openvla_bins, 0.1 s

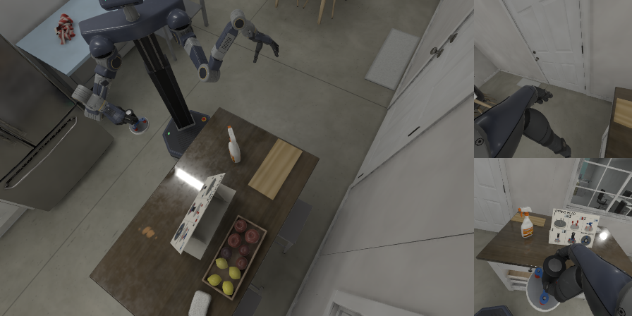R -542 -211 1297, 35 8 93, 69 65 -32, 27, tips 15 25 124, 24 68 125, 6 68 125, -10 43 56, -22 42 50. L 147 -513 1281, 14 62 77, -95 29 -6, 96, tips 15 12 123, 21 -106 124, 4 -106 125, -13 -107 122, -28 -104 102. Base. Camera 1425, -6 -39 -92

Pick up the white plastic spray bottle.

128 128 128 128 128 128 34 128 128 128 128 128 128 128 128 128 128 128 128 128 128 128 128 128 128 128 128 128 255 128 128 128 128 128 128 128 128 128 128 128 128 128 128 128 143 107 129
